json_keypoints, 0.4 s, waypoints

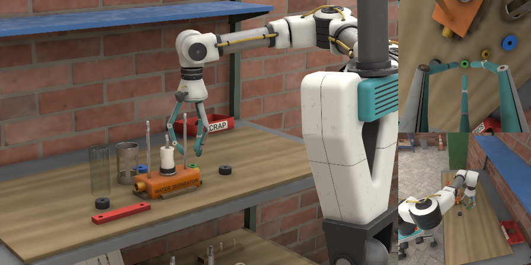R 638 -258 68, 0 0 -100, 98 -22 0, 36, tips 0 -25 199, 21 12 199, -21 13 199. Base. Camera -491 1066 637, 61 -74 -29, -77 -64 -1
{"arm": {"points": [637.9, -258.4, 187.8, 610.1, -252.2, 67.9, 665.2, -264.6, 67.8], "thumb": [0.0, -24.6, 199.5], "index": [21.2, 12.2, 199.2], "middle": [-21.4, 12.6, 199.3]}, "base": [0.0, 0.0, 0.000]}

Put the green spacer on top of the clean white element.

{"arm": {"points": [636.6, -258.8, 144.4, 609.2, -251.5, 24.4, 664.7, -264.0, 24.4], "thumb": [0.0, -24.8, 199.5], "index": [21.5, 12.4, 199.3], "middle": [-21.7, 12.8, 199.4]}, "base": [0.1, -0.1, 0.000]}
